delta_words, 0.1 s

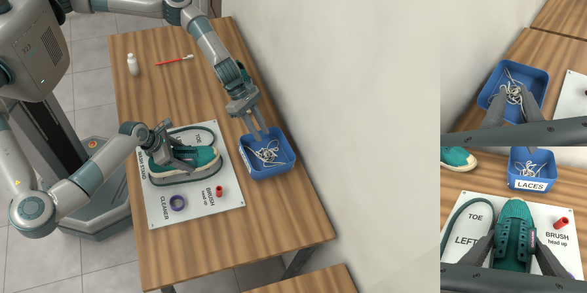R -108 1040 657, 56 81 17, 29 0 -96, 80. L 156 989 729, 49 77 -42, -65 0 -76, 32. Base. Camera 1114, 1 83 56, 100 -1 0

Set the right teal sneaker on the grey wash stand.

R down 5 near 1 tipaway 0 close 6 L right 0 tipaway 0
